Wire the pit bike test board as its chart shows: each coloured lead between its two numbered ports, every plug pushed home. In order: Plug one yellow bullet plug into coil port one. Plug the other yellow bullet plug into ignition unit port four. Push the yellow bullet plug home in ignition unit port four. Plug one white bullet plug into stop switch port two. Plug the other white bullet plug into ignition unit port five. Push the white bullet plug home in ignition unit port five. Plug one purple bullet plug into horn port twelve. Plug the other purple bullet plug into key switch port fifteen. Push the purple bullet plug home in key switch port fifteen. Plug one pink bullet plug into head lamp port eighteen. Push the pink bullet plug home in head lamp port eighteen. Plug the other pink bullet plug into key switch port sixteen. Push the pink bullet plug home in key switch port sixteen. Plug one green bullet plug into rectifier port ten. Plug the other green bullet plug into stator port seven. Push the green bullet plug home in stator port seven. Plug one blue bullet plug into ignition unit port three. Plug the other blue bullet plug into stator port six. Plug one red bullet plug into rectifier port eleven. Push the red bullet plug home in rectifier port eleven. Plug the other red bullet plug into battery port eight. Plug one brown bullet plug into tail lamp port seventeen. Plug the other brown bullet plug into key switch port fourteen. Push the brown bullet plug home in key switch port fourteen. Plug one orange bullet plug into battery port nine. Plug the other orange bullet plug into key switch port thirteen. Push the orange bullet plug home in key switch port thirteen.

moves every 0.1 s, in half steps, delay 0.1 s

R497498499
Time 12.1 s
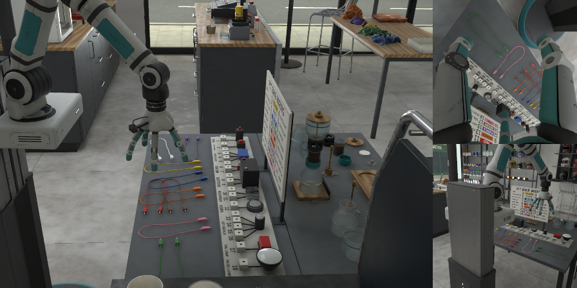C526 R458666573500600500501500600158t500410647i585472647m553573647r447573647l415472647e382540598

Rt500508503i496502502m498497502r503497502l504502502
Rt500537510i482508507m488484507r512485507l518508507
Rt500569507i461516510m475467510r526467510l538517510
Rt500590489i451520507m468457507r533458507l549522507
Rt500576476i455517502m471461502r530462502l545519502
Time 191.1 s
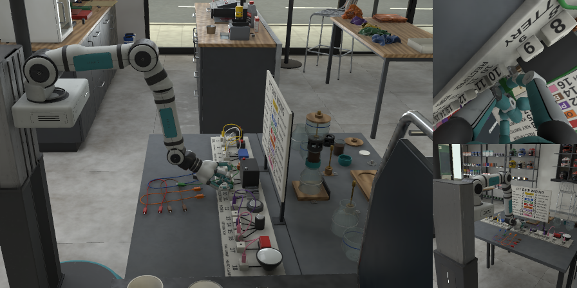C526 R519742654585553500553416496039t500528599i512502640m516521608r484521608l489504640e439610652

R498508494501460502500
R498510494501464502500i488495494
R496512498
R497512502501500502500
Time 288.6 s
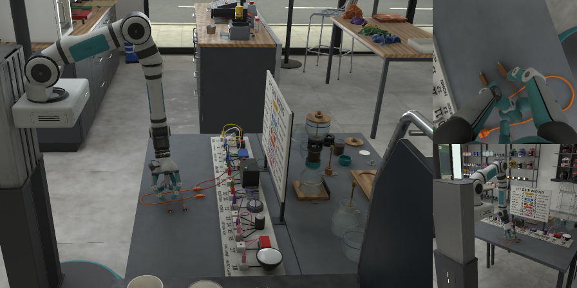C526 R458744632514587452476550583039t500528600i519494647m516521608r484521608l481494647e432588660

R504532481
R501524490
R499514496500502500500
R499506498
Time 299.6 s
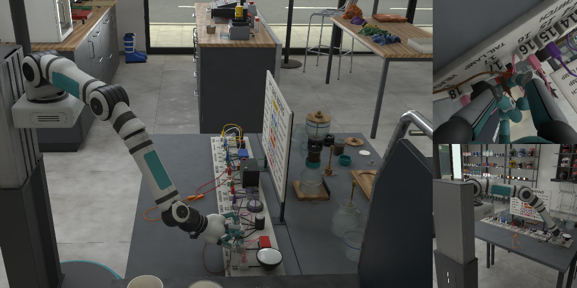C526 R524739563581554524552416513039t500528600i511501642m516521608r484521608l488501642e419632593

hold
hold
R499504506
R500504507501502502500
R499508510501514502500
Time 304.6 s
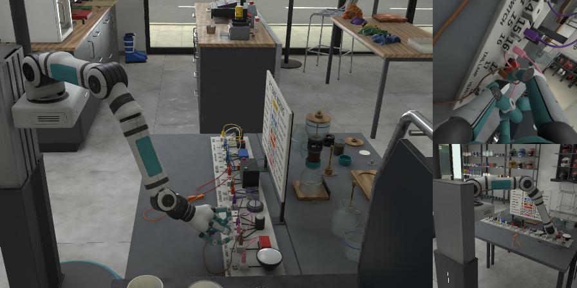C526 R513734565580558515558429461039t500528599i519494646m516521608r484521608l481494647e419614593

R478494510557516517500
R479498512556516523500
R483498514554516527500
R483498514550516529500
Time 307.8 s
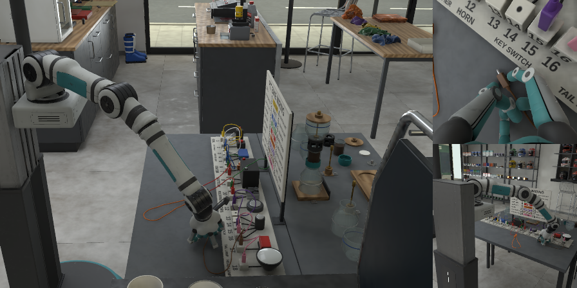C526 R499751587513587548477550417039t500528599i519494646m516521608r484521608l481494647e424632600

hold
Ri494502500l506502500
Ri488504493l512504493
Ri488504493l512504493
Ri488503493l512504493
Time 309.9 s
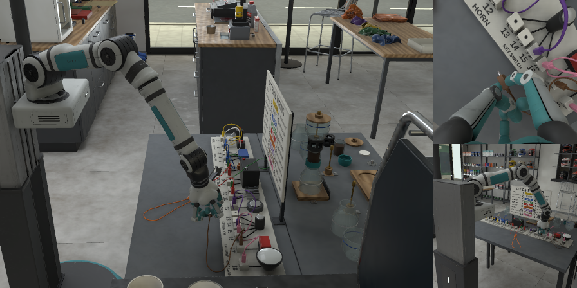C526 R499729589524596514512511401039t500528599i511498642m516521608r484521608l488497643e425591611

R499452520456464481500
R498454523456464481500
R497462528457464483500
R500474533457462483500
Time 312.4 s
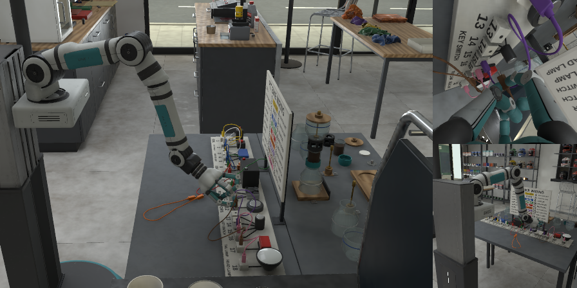C526 R521726601577554466550416480039t500528599i511498642m516521608r484521608l488497643e434598631

R502522503495500496500
R506544506491500494500
R504546502493500497500
R500534500
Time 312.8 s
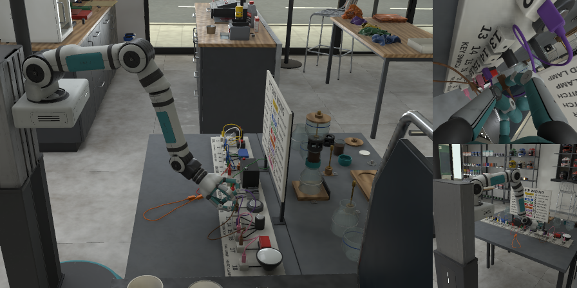C526 R522733601578551464549414483039t500528599i511498642m516521608r484521608l488497643e436604631

R497524499
R497520499
R498514501
R498512501
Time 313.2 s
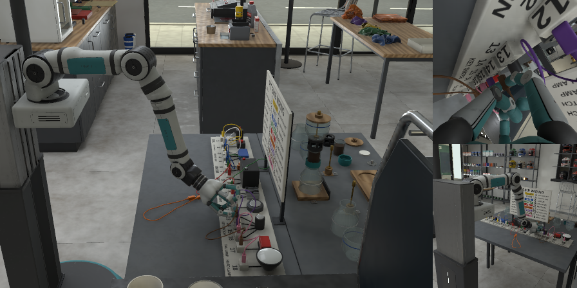C526 R522738601578551463548414484039t500528600i511498642m516521608r484521608l488498643e437611631

R497514499
R497512499
R497510499
hold
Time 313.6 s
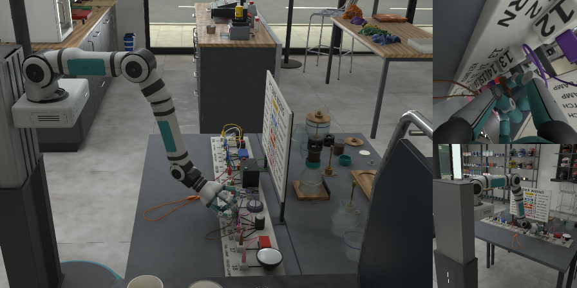C526 R522740601578550463548414484039t500528599i511501641m516521608r484521608l487500642e437613632

hold
hold
R499508496500486500500
R499512496500474500500
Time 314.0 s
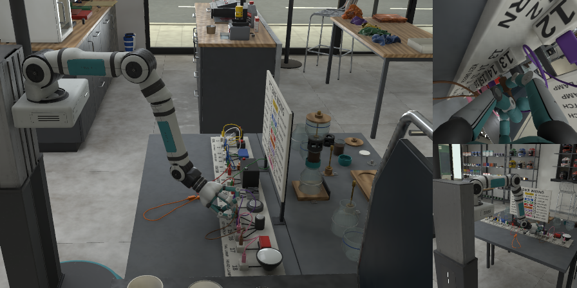C526 R522740601580550466548414486039t500528600i511501640m516521608r484521608l488501642e437613630

R496514493501468502500
R496514493501466502500
R496508493501466502500
R494504494501466502500
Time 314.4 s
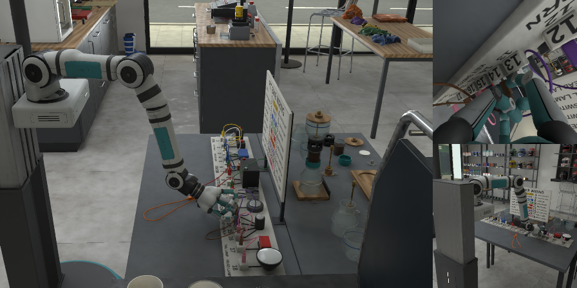C526 R522742601585550486551414498039t500528599i511501640m516521608r484521608l487501642e435615621

R496504493502466499500
R497506495502470499500
R496506498501488502500
R496506501501508502500
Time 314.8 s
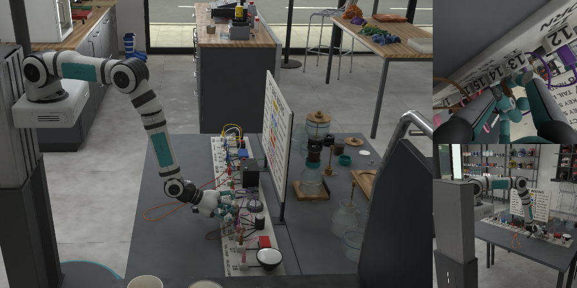C526 R522742600587550502550414507038t500528600i511501640m516521608r484521608l487501642e432616614

R496506505501524502500
R497506507501534502500
R498506508499538503500
R499508506498538501500
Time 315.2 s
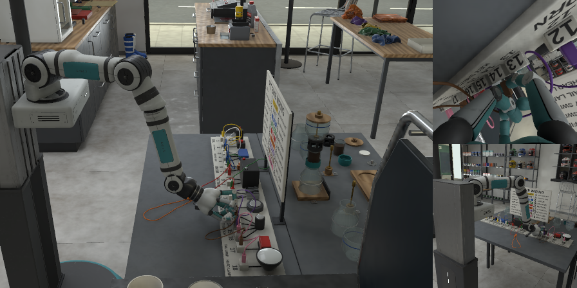C526 R522742601585550483550414496039t500528599i511502640m516521608r484521608l487501642e435615622

R499508506500538500500
R499510506501534502500
R499512503
R497510499499498503500
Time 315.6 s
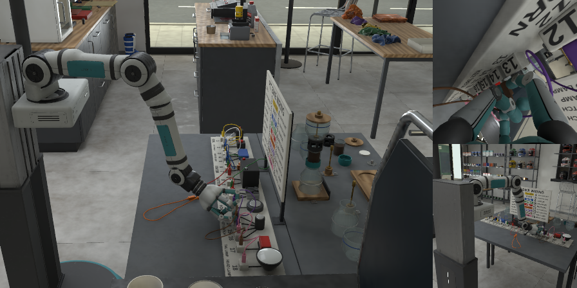C526 R522742601580550466548414485039t500528600i510502640m516521608r484521608l487503642e437616630

R495506496499486503500
R494500494501478502500
R497496495501476502500
R497494495500476500500
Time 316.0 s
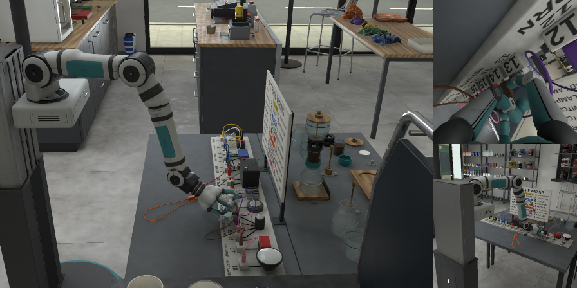C526 R522742601583551476550414492039t500528599i511501640m516521608r484521608l487501642e436615625

hold
R496500498502494499500
hold
hold
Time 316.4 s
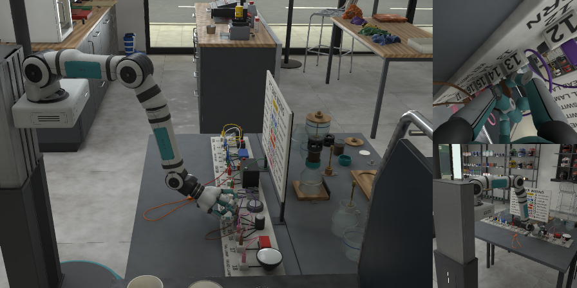C526 R522741601585550482550414496039t500528599i511500641m516521608r484521608l487499643e435614623

Ri506498500l494498500
Ri505497500l495497500
Ri505497500l495496500
R497498499i507496501l495497500
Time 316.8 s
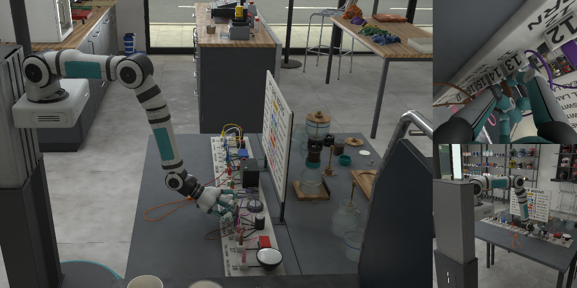C526 R522742601585550483550414496039t500528599i515497641m516521608r484521608l483497642e435615622

Ri505497504l497498502
Ri499499502l501499502
Ri494500500l503500501
Ri493499500l502500502
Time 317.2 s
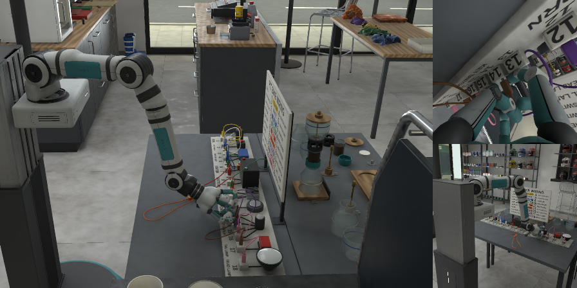C526 R522742601585550483550414495039t500528599i518495643m516521608r484521608l481495644e435615622

Ri497500501
Ri502500503
Ri506499504
Ri509499504
R498494501i510497504
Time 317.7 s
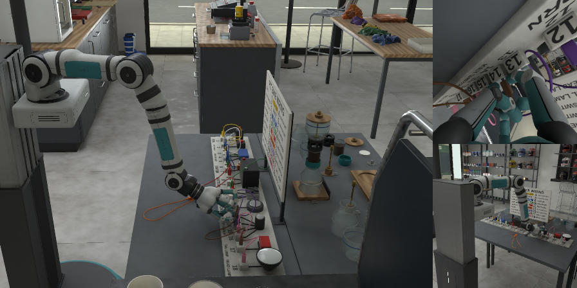C526 R522742601585550483550414495039t500528600i516496645m516521608r484521608l482495646e435615622

R501472502499500503500i510496503
R506454501i506495502
R504462499i497499499
Ri493501498
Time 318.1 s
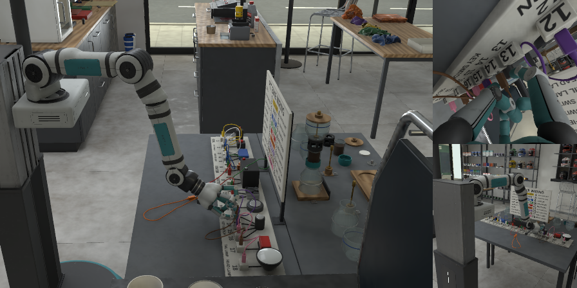C526 R523736601584551482551414496039t500528599i526492649m516521608r484521608l482495646e435608623

Ri493503498
Ri495502499l500499501
Ri494502500l506501500
Ri488504493l512503493
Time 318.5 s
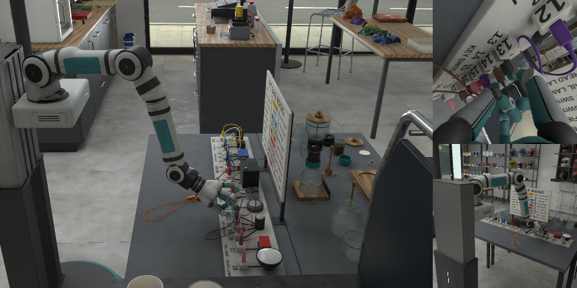C526 R523735601584551482551414496038t500528600i519494647m516521608r484521608l482495646e434608623

Ri488504493l512504493
Ri488504493l512504493
Ri488503492l512502492
Ri488501492
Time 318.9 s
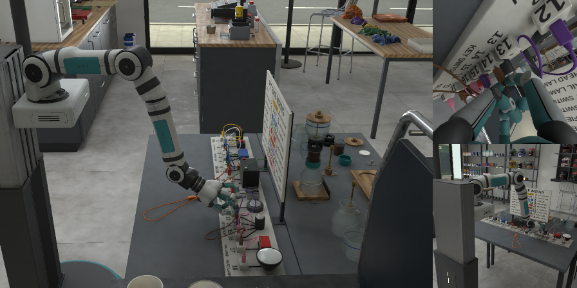C526 R523735601584551482551414496039t500528599i511498643m516521608r484521608l490498643e434608623

hold
Rl512500492
hold
hold
R497504499
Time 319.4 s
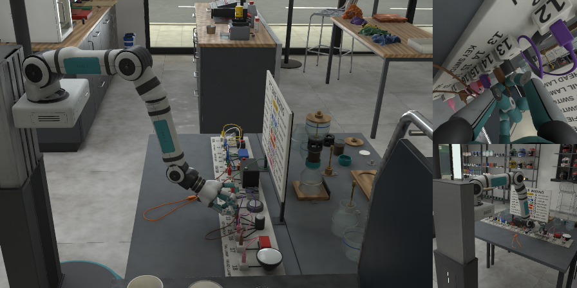C526 R523735601584551482551414496038t500528600i511498643m516521608r484521608l490499642e434608623

R496512498
R495516496500488500500
R493518497500478500500
R493520497500480500500
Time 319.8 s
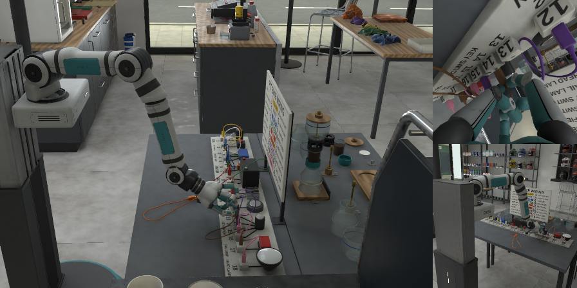C526 R523736600585550487551414499039t500528599i511503641m516521608r484521608l490502641e434611620

R493520500
R493518504501514502500i489494495l512494494
R496518508502536503500i489492496
R497516509499538503500
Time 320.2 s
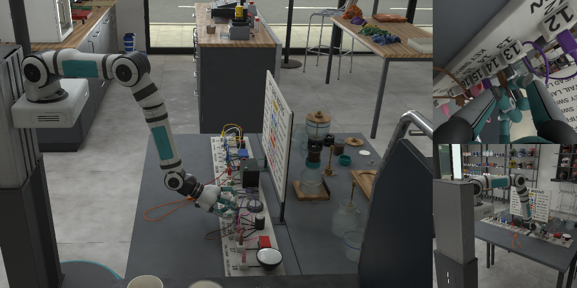C526 R522738600586550488550413500038t500528600i511505640m516521608r484521608l490504641e434612620

R494514509499528503500
R494514502501502502500
R493514497501480502500
R492514496502480503500
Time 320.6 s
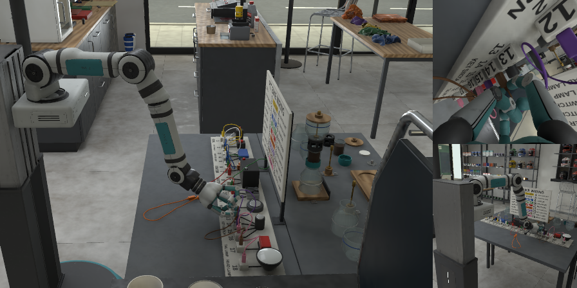C526 R523739601583550474549413492039t500528599i510505640m516521608r484521608l489506641e436612626

hold
hold
hold
Ri506498500l494497500
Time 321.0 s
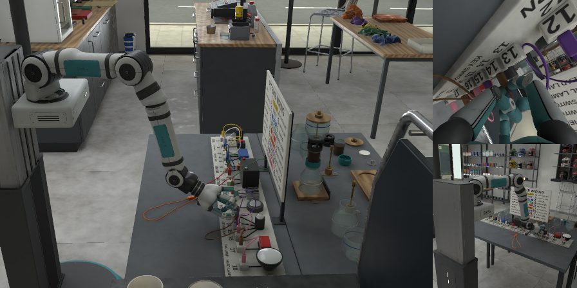C526 R523739601585550482550414495039t500528600i511506641m516521608r484521608l489506640e435612623

Ri505497500l495497500
Ri505496500l495496500
Ri505496500l495494500
Ri507495502l493494502
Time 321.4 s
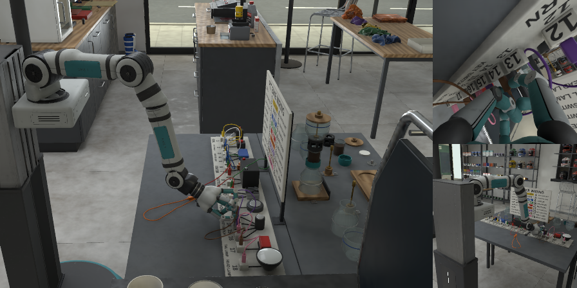C526 R522741601584551482551414495039t500528599i516503640m516521608r484521608l485503640e435613623

Ri505494505l495494505
Ri500495503l501496503
Ri497496502l503497502
Ri498498502l502498502
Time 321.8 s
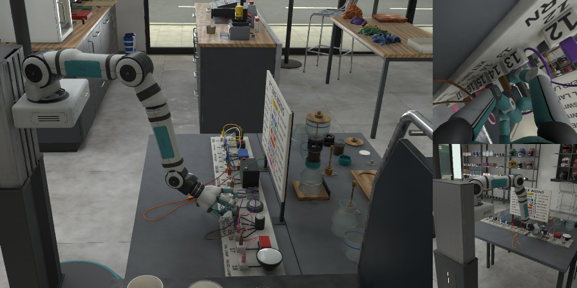C526 R522741601584551482551414495039t500528599i521497644m516521608r484521608l480497644e435613623

Ri500498502l500498502
Rl499499502
Ri500499501
R497496499l500499501
R487490502498500501500
R476480507501502504500
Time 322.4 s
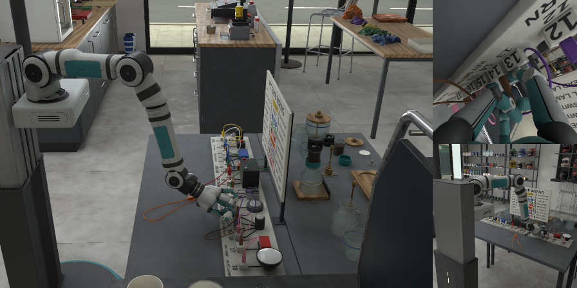C526 R522741601584551482551414495039t500528599i519494647m516521608r484521608l481494646e435613623

R458466516508510512500
R443456523514520517500
R446460534523534521500
R454472543529544522500
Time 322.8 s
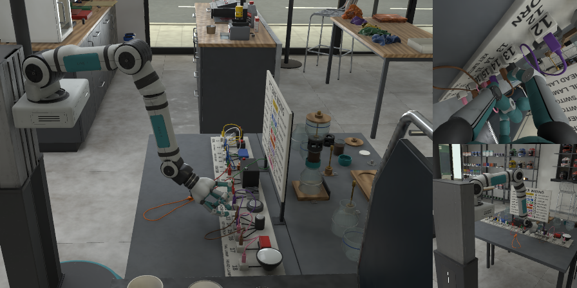C526 R513734603578558479557419487039t500528600i519494647m516521608r484521608l481493647e434601625

R462482544532548520500
R467488541535550517500
R470492539539550515500
R471492536539550512500
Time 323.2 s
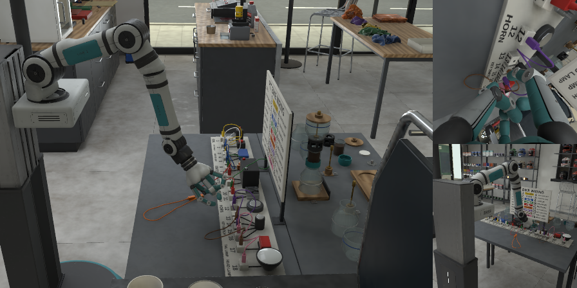C526 R503730613557577471555438444039t500528599i519494647m516521608r484521608l481493647e431586637

R472494530538548511500
R474496529539546508500
R474498527540546507500
R475498524541548504500
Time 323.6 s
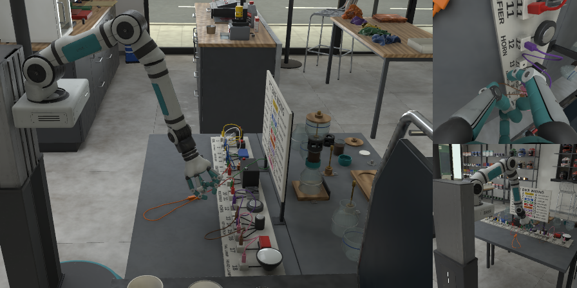C526 R497730620542588477532462413039t500528599i519494647m516521608r484521608l481493647e429581639

R475498524543546503500
R473500525543546503500
R472502523542546501500
R471504522540546502500
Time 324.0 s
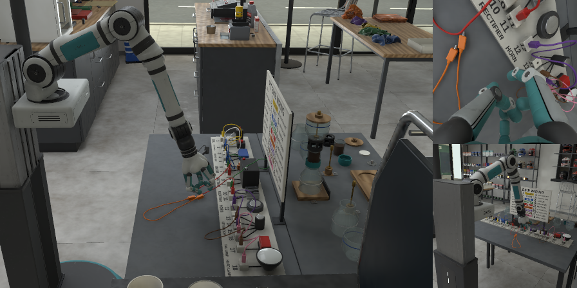C526 R493730626534593491502489401039t500528600i519494647m516521608r484521608l481493647e428579638

R472504523542546501500
R472506526540546500500
R470508527540546500500
R470512527540546500500
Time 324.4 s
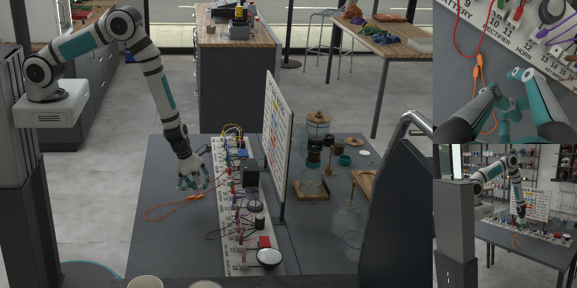C526 R487731632533594510464523410039t500528599i519494647m516521608r484521608l481493647e427579633

R470518527539546501500
R472524526536546500500
R475526524530540502500
R481526518524532501500
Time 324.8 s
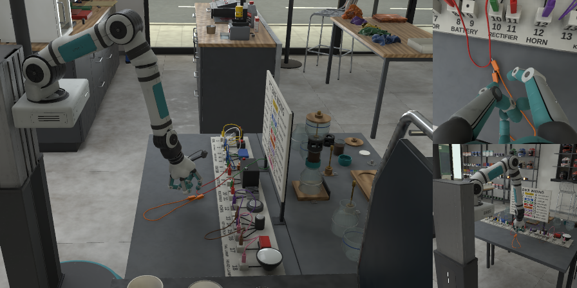C526 R481735638538590522439543434038t500528600i519494647m516521608r484521608l481493647e428581631

R487520513516522499500
R491512508509512499500
R493504504
R496500501500502500500
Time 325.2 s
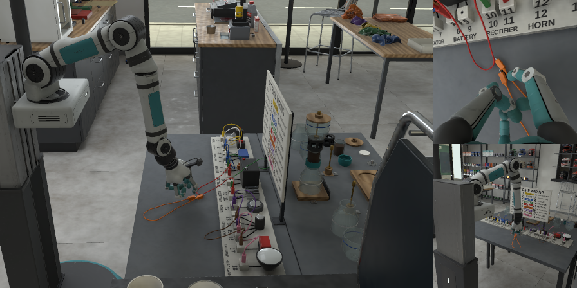C526 R479739641542587527428550452039t500528599i519494647m516521608r484521608l481493647e430586630

hold
hold
R509504506502496499500
R522514512502492499500
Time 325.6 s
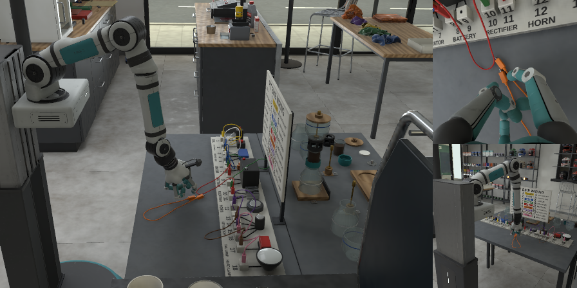C526 R478740642542587526427550452038t500528600i519494647m516521608r484521608l481493647e430586630

R532524520500490500500
R536530522500488500500
R528534517503490501500
R516532509503494501500
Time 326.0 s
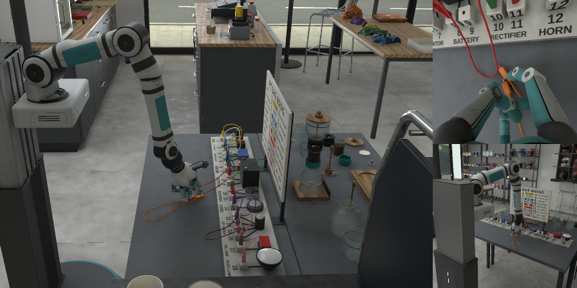C526 R485745646540587530431550447039t500528599i519494647m516521608r484521608l481493647e433592632

R506522506500496500500
R502514503
hold
hold
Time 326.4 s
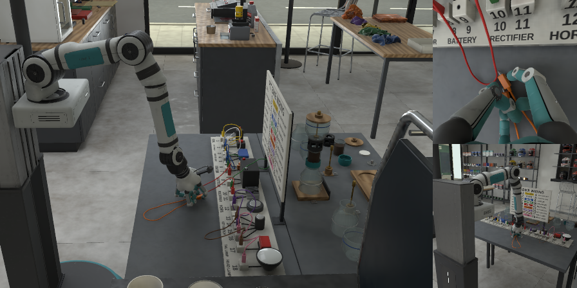C526 R488750647539587532433550445039t500528600i519494647m516521608r484521608l481493647e435598633

R495498496
R491498494
hold
hold
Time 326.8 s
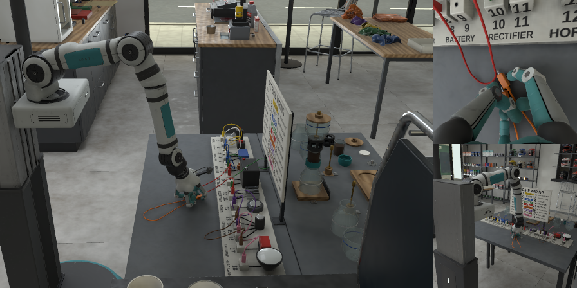C526 R487751647539587532433550445039t500528599i519494647m516521608r484521608l481493647e435599632

hold
Ri493502499l508503498
Ri488504493l512504493
Ri488504493l512504493
Ri488504493l512504493
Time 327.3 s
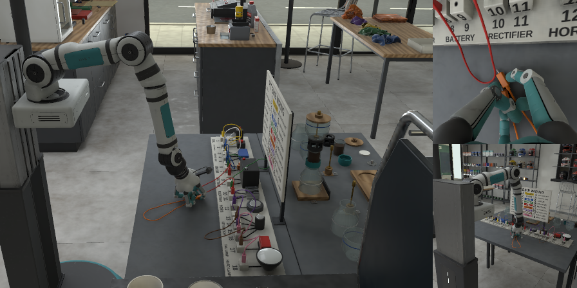C526 R487751647539587532433550445039t500528600i513496644m516521608r484521608l488496644e435599632

Ri488503492l512503492
Ri488502492
Ri488501492l511501493
Ri488500493
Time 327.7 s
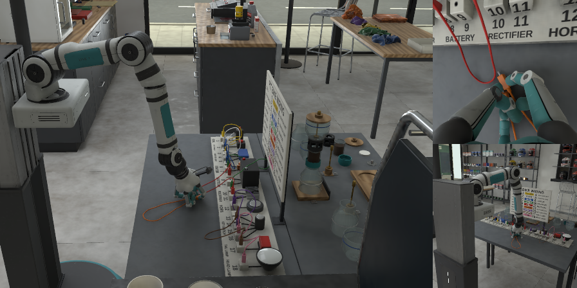C526 R487751647539587532433550445039t500528599i512498643m516521608r484521608l489499642e435599632

hold
hold
R497482499
R497460499499498498500
